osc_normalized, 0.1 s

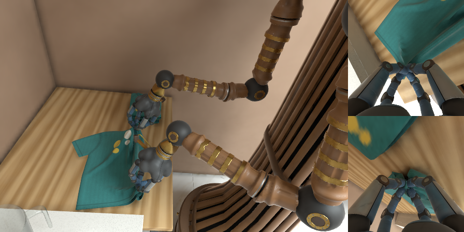R 597 -106 82, 40 11 -91, -25 97 1, 11, tips 0 -16 175, 14 0 174, 0 14 174, -15 -1 175. L 511 206 82, 41 12 -91, 28 -96 0, 5, tips 0 13 174, 5 1 169, 3 -12 173, -12 -1 174. Camera 415 692 827, 1 -77 -63, -99 -10 12

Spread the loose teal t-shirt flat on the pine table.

[-0.022, -0.010, -0.012, 0.000, 0.000, 0.000, 1.00, 0.000, 0.000, 0.000, 0.000, 0.000, 0.000, 0.000, 0.000, 0.000, 0.000, 0.000, 0.000, -0.018, -0.004, -0.008, 0.000, 0.002, 0.007, 1.00, 0.000, 0.000, 0.000, 0.000, 0.000, 0.000, 0.000, 0.000, 0.000, 0.000, 0.000, 0.000]
